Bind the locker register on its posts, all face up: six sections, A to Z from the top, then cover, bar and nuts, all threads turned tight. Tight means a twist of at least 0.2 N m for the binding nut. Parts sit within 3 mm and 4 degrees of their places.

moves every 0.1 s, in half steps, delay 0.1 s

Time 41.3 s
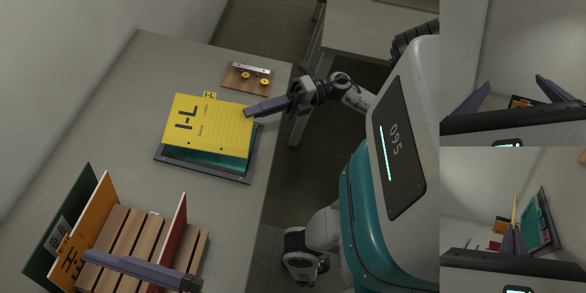C554 R531662390405508469503599515004e653655364 L465609268405504531526456586128e571666228

R505508493492506502500e510488481
R502504496
hold
hold
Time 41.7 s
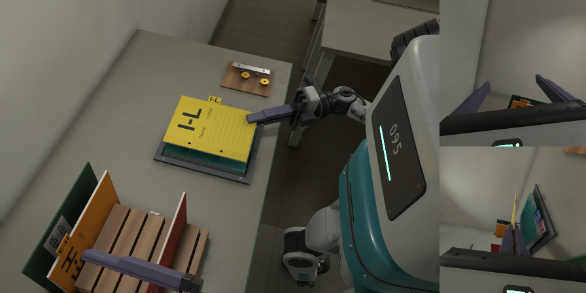C554 R532665389403505474503600508004e654653358 L465609268405504531526456586128e571666228

R500498500
hold
R500500500
R500504500
R500508500
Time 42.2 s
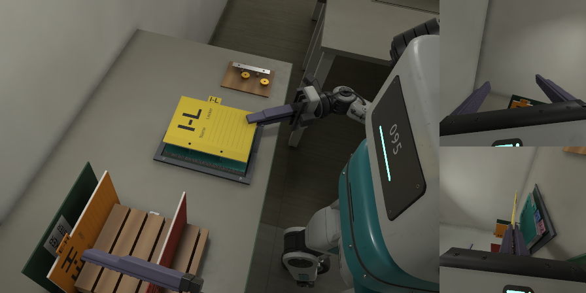C554 R532665389404505474503600509004e654653358 L465609268405504531526456586128e571666228

R500510500e504498502
R500510500e507498508
R500512500e506498506
R500510500e505500504
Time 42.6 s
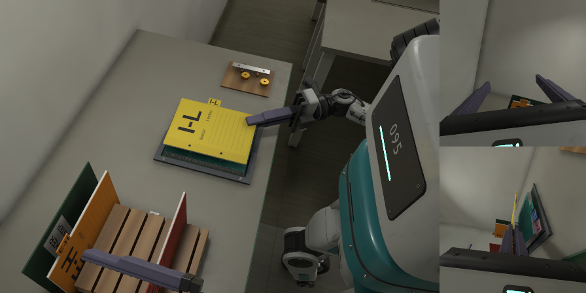C554 R532667389404505474503600508004e654653359 L465609268405504531526456586128e571666228

R500510500e503500505
R500510500e502500503
R500510500
R500510500
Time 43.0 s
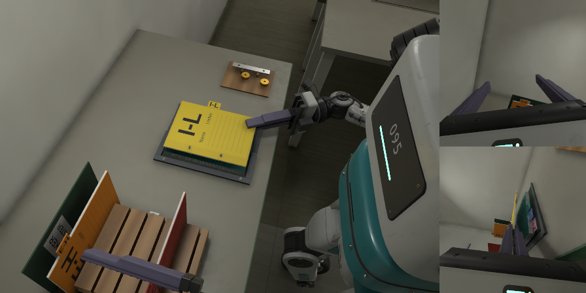C554 R532670389404505474503600508004e655653360 L465609268405504531526456586128e571666228

R500510500
R500508500
hold
hold
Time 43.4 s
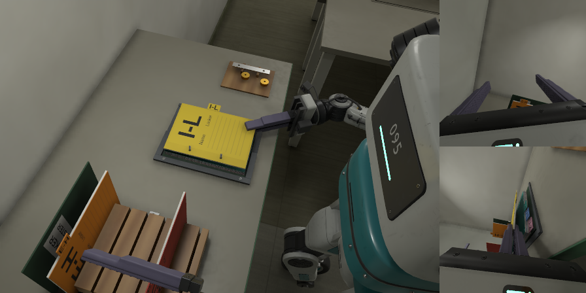C554 R532672389404505474503600508004e654653360 L465609268405504531526456586128e571666228

R500500500500502500512
hold
hold
hold
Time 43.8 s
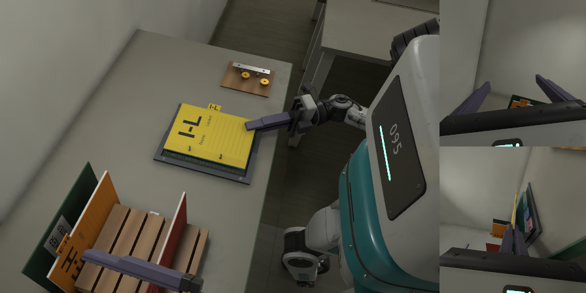C554 R532672389403505475503600509004e654653360 L465609268405504531526456586128e571666228

hold
hold
hold
R519498505
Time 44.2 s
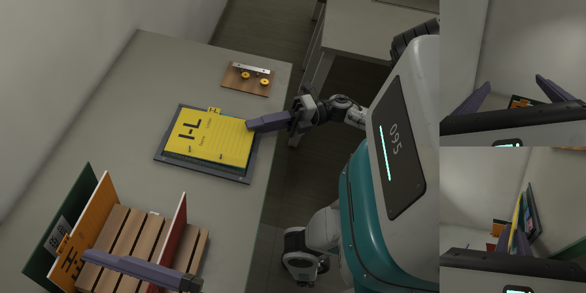C554 R532672389403505475503600508017e654653359 L465609268405504531526456586128e571666228

R544496512
R563488517504496502500
R571476519508492507500
R548466512519482512500
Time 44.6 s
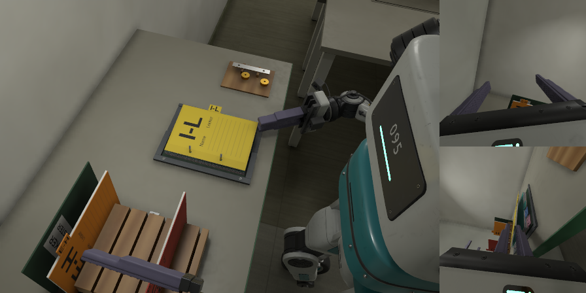C554 R543670392404504473501599511017e658649359 L465609268405504531526456586128e571666228

R513462502530472517500
R488460495535468521500
R475456489535468521500
R465454483535468521500
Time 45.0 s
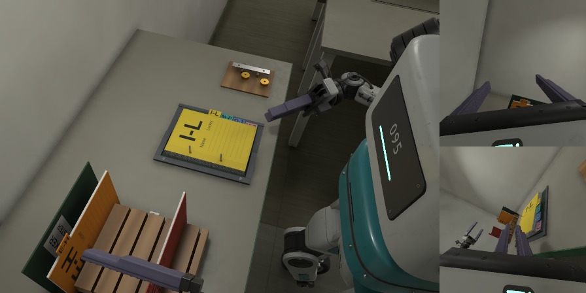C554 R545661392411501454484594532016e660650369 L465609268405504531526456586128e571666228

R453454478535468521500
R440454472535468521500
R428454467537468520500
R418458461535468521500
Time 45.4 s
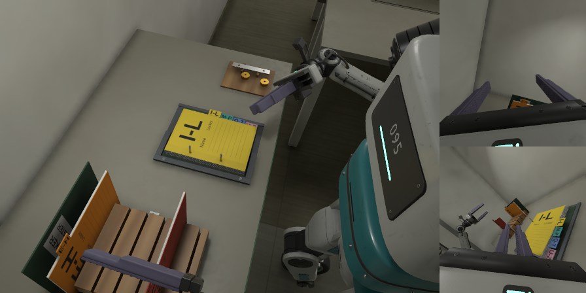C554 R533651386425504434460577549016e650657390 L465609268405504531526456586128e571666228

R409464457535470521500
R405470455534472520500e365510586
R404474453531472519500e356500571
R402478452529474518500e353486554
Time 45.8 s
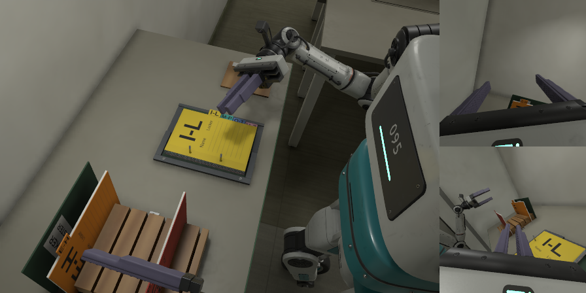C554 R513643377442514420437555555016e624661413 L465609268405504531526456586128e571666228

R401484451529476518500e354476535
R401490448530476517500e355472516
R403494447530476515500e354464498
R401496444530474515500e358456482
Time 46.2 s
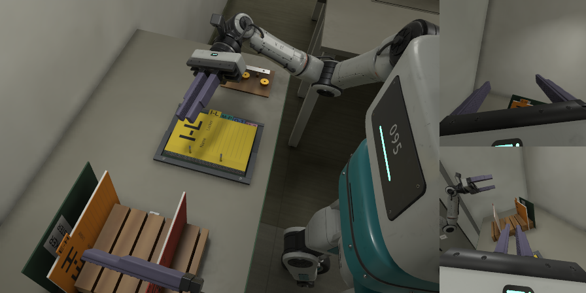C554 R491640367457527414420533550016e591657422 L465609268405504531526456586128e571666228

R404500440531474519500
R407508438532472521500
R412512435532470521500
R426518434527476515500
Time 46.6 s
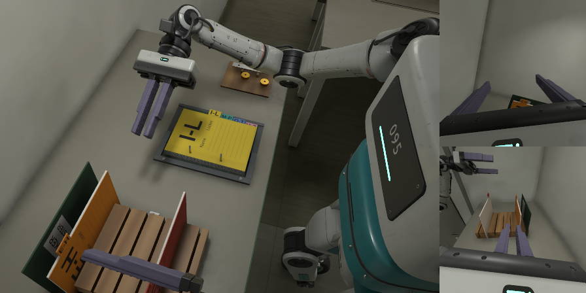C554 R470640355471543414407510536016e561645417 L465609268405504531526456586128e570666228

R441526432519486510500
R461532435510494506500
R476534438
R486534443
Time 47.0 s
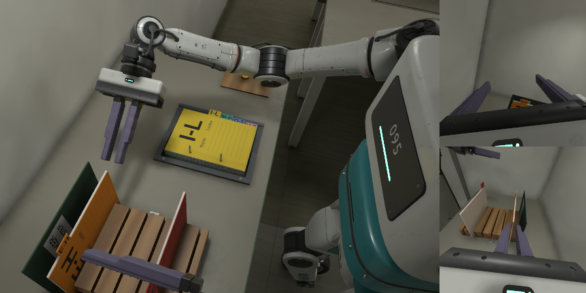C554 R458646342477552418404500527016e545634407 L465609268405504531526456586128e571666228

R490532450
R491522464
R494512478
R497504490
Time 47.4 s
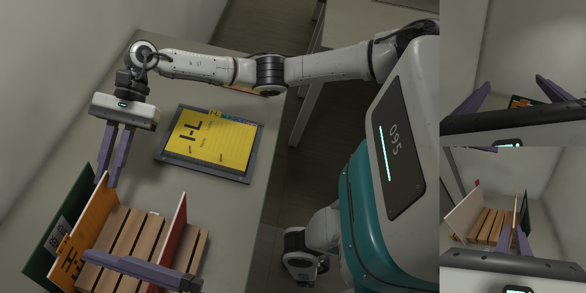C554 R455651333477552418404500527016e543636400 L465609268405504531526456586128e571666228

hold
hold
R502500499500500500484
hold
hold
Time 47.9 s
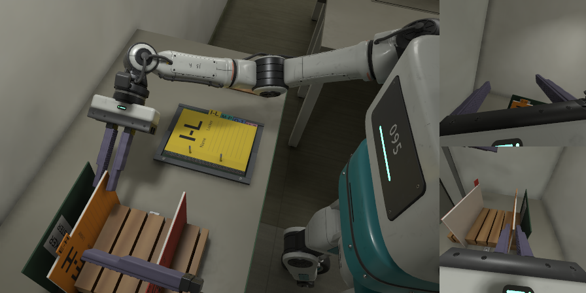C554 R455652332477552418404500528016e543636400 L465609268405504531526456586128e571666228

hold
hold
hold
hold
R501486506
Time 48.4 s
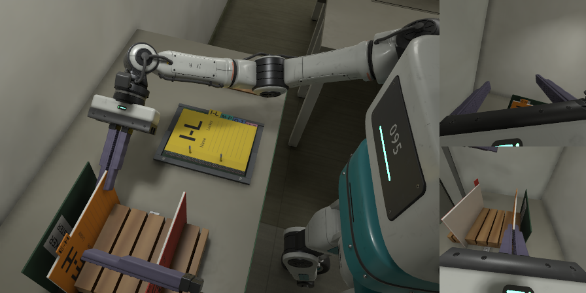C554 R455652332477552418404500528004e543636400 L465609268405504531526456586128e571666228

R503468517e499494505
R509448536
R516442556498500501500
R519446579
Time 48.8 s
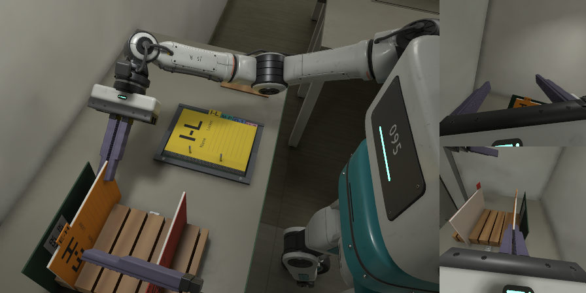C554 R456646336477552418404500528005e543634402 L465609268405504531526456586128e571666228

R525456596
R527466604
R529478608
R530486609e526492545
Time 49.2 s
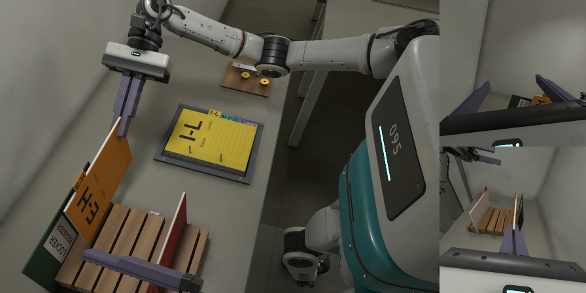C554 R462636356476552418404500528004e547631414 L465609268405504531527456586128e570666228

R527492609
R527498593498508492500
R525502573494520481500
R525504552490530474500
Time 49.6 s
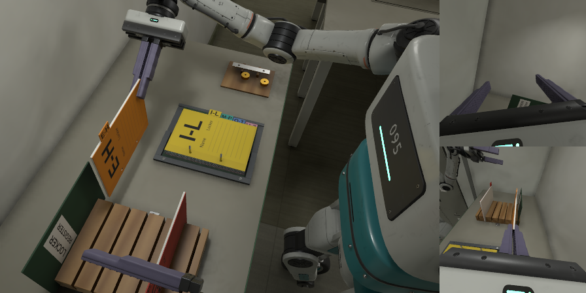C554 R469634379476552418405503530004e553629424 L465609268405504531526456586128e571666228

R527504540485536469500
R534506531482538469500
R540510530480538470500
R545512527477536472500
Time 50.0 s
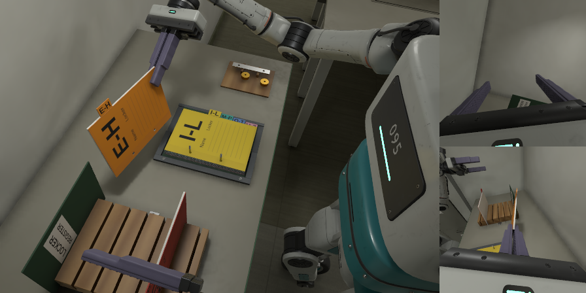C554 R476635389465550421419527552004e566635431 L465609268405504531526456586128e571666228

R551514524475536473500e583538517
R556518521473536474500
R561522518472536475500
R566524515469536478500
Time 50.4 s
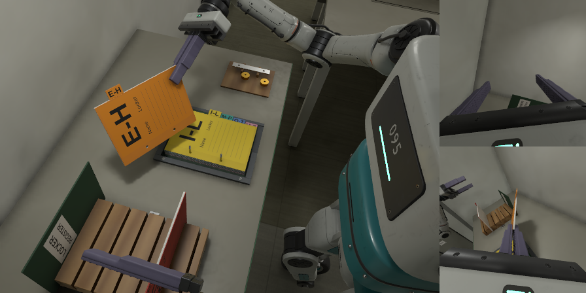C554 R487638395451544424445552565004e586643435 L465609268405504532527456586128e571666228

R567526512469536481500
R570528506467536482500e618542456
R570532502466536485500e617546435
R570536497465536488500e618542417
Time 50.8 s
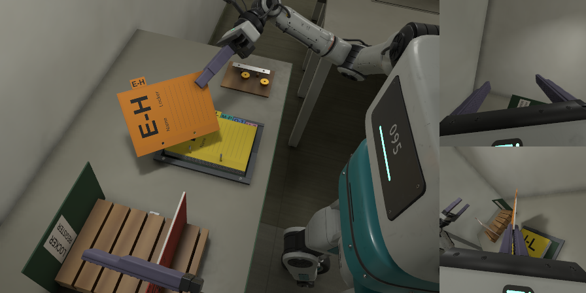C554 R502644397436534431473574562004e613651430 L465609268405504532527456586128e571666228

R570538494465536490500e616534397
R568538491464536493500e612522377
R566540486465536495500e601510362
R560542480464536497500e586498348
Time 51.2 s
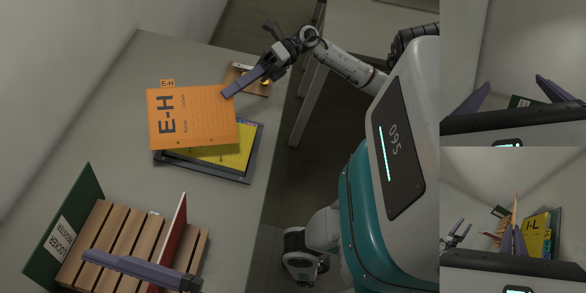C554 R518652396419522445495590543004e639659406 L465609268405504531526456586128e570666228

R553542477464536502500e567484340
R541536479468530504500e542476356
R529530481474524503500
R517524486483518503500
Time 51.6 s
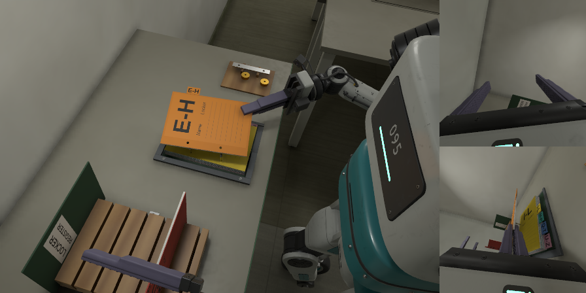C554 R529660392407509466503598519004e654656372 L465609268405504531526456586128e570666228

R510516490489512501500
R505508493494504501500
hold
hold
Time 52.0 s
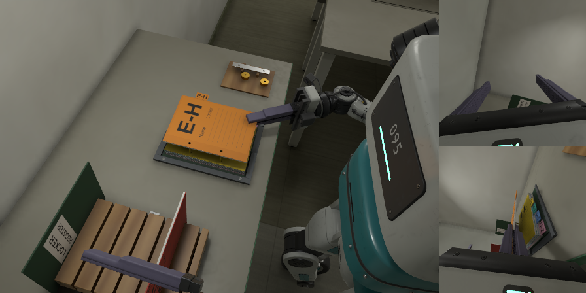C554 R532664389403505475503600509004e655652359 L465609268405504531526456586128e571666228

hold
hold
R500500500499500503500
R500504500
R500508500
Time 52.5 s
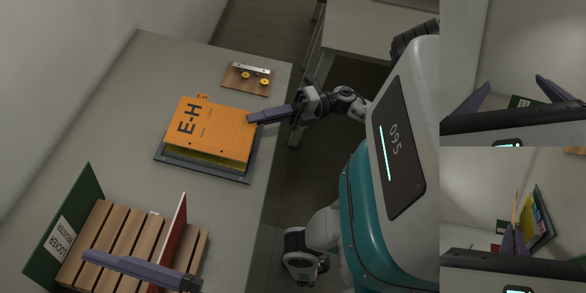C554 R532665389403505474502600509004e655652359 L465609268405504531526456586128e571666228

R499510498
R499510498
R500510500
R500510500
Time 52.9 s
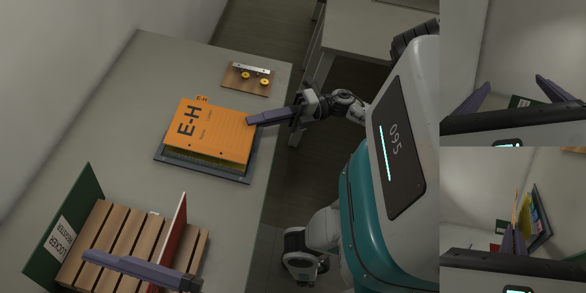C554 R532667389403504474502600509004e654653358 L465609268405504531526456586128e571666228

R500510500
R500510500
R500510500
R500510500
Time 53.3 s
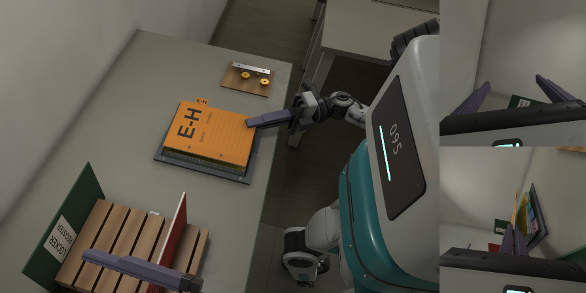C554 R532669389403504474502600509004e653653358 L465609268405504531526456586128e571666228

hold
hold
hold
R500500500500500500512
hold
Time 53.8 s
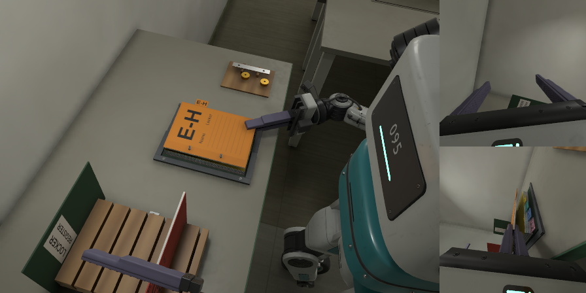C554 R532671389403504474502600509004e653653358 L465609268405504531526456586128e571666228

hold
hold
hold
hold
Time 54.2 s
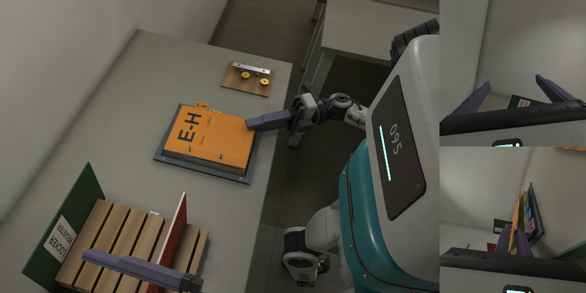C554 R532671389403504474502600509017e653653358 L465609268405504531526456586128e571666228

R514498504
R536498511
R558492517503496501500
R571478519507492505500
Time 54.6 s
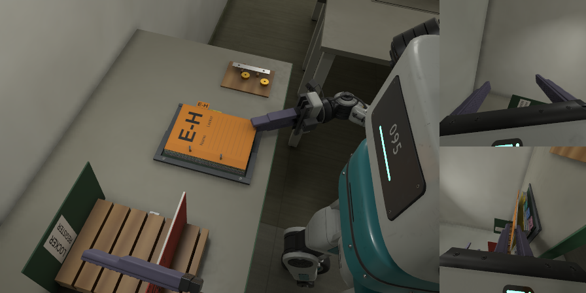C554 R537670390404504474502600509017e655652358 L465609268405504531526456586128e571666228

R559468515516486512500
R527462503528476516500
R501460495535468521500
R490456487536466523500
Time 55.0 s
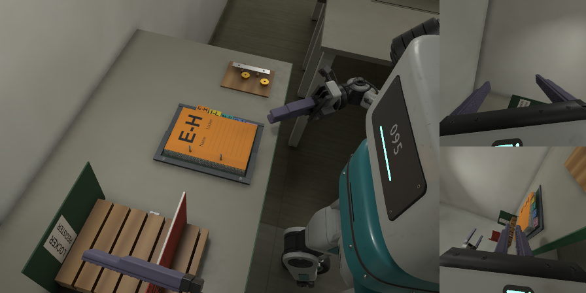C554 R547663392408501461491596525016e660648363 L465609268405504531526456586128e571666228

R483454478536466523500e475530569
R476452470538466522500e467530572
R469454465537468520500
R460454458535468521500
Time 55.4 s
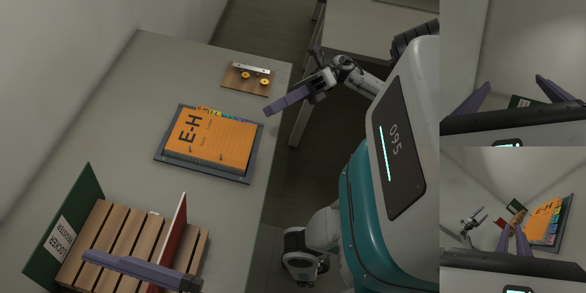C554 R543653387421502438466582546016e655655379 L465609268405504531526456586128e571666228

R453458451535468521500
R447462443538468522500
R441468437538468522500
R436472433535468521500
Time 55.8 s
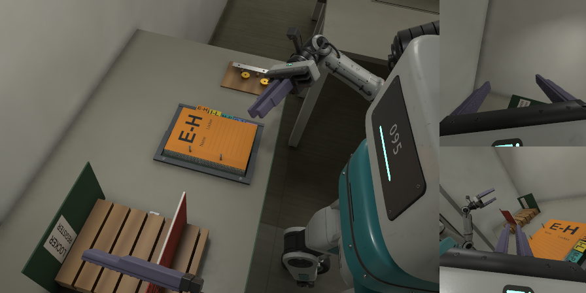C554 R532644375439511422441560555016e642660399 L465609268405504531526456586128e571666228

R433478427535468521500
R431486424535468521500e359496564
R430492422535468521500e350488544
R432498421538468522500e348480524
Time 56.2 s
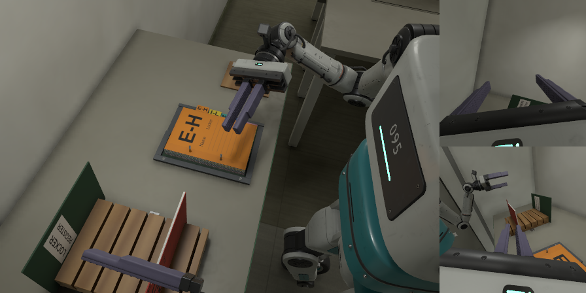C554 R516639359457526414420533550016e614661418 L465609268405504531526456586128e571666228

R437504421538468522500e354474503
R441510421536468523500e363470486
R449516423531474519500e387474472
R458522427521482513500
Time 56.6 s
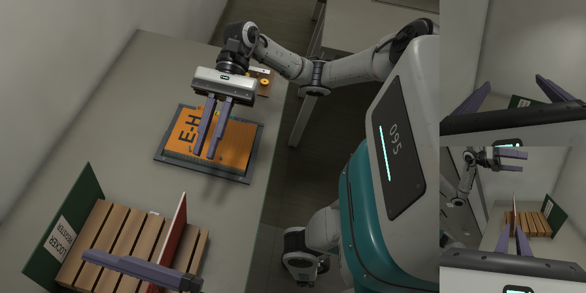C554 R502641343473546415406507534016e581655420 L465609268405504531526456586128e571666228

R469528430511490507500
R479532436504496502500
R483532443
R487530450
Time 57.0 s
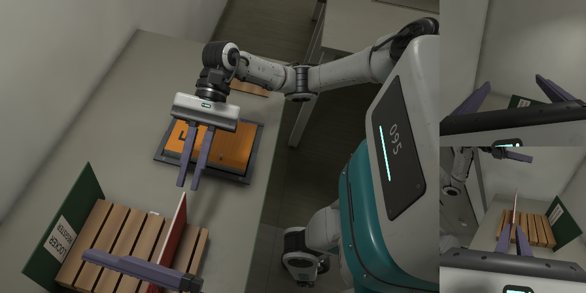C554 R496647328477552418404500527016e568653413 L465609268405504531526456586128e571666228

R492524461
R496514477
R499506489
hold
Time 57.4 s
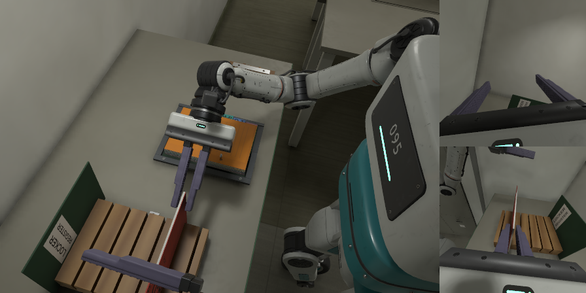C554 R494652321477552418404500527016e566655408 L465609268405504531526456586128e571666228

R499502498
hold
hold
R500498500500500500484
hold
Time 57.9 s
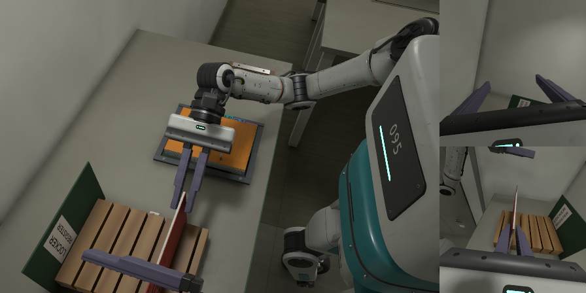C554 R494652321476552418404500528016e566655407 L465609268405504531526456586128e571666228

hold
hold
hold
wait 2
Re498490517
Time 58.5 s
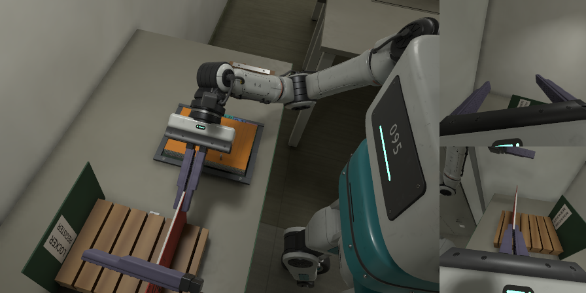C554 R494652321477552418404500527004e566655407 L465609268405504531526456586128e571666228

Re495480532
R500492504e493478532
R502476512
R508456526
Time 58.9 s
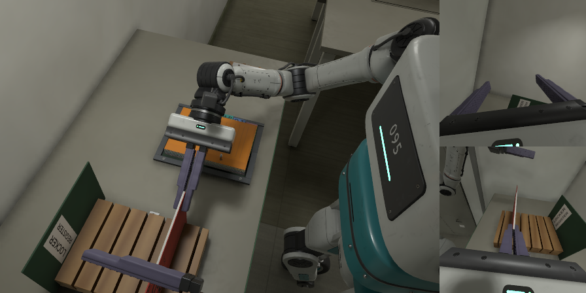C554 R494651321476552418404500528004e565652412 L465609268405504531526456586128e571666228

R513444548
R517446571
R524452590
R528462601
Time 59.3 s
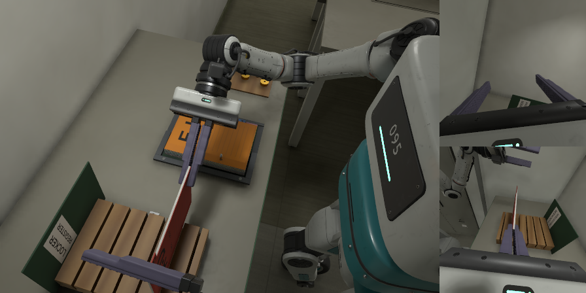C554 R496641332476552418404500528004e566647420 L465609268405504531526456586128e571666228

R529476608
R528486610e557484548
R528492610e559486542
R525496601497504495500e558484538
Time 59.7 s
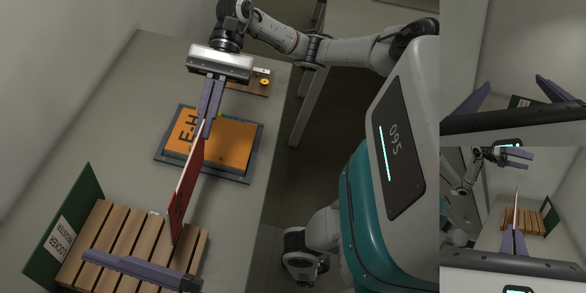C554 R503634355476552418404500528004e577642432 L465609268405504532527456586128e571666228

R517500582494516485500e555484531
R512502565492526477500e553488525
R506506552488534470500
R506508543484538468500
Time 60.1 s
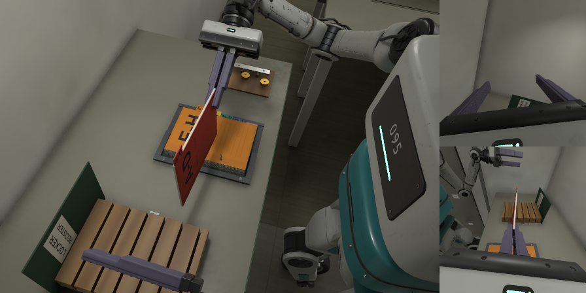C554 R508634374472551418408511538004e590639439 L465609268405504531527456586128e571666228

R507510540482538469500
R508512539480536470500
R511514535477536472500
R512516533475538473500
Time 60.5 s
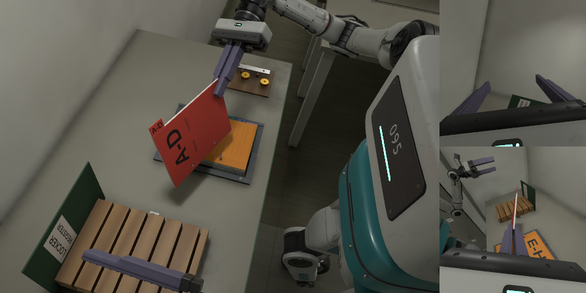C554 R510636383461548421428538559004e603638442 L465609268405504531527456586128e571666228

R513520532473538476500e567528476
R516522528472538479500e569536463
R520524523470536480500
R523526519469536481500
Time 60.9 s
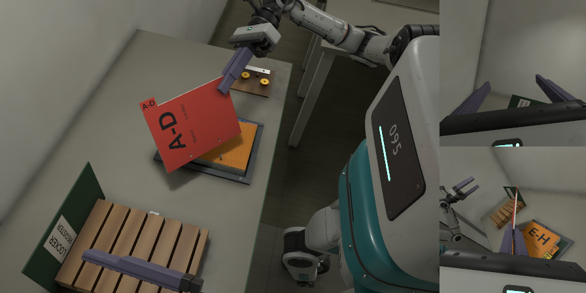C554 R513640390446540426457562566004e619643436 L465609268405504531526456586128e571666228

R525530516466536485500
R528532512465536488500
R530534508466538489500
R531536501466538492500
